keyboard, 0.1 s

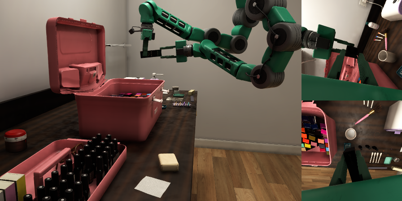R -33 65 1449, -7 100 -1, -12 0 99, 24. L 53 44 1451, -97 9 23, 10 99 1, 35. Base. Camera 1086, 0 21 98, 100 -1 0

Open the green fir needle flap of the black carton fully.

R> x2 L> a2 f1 s5 x1
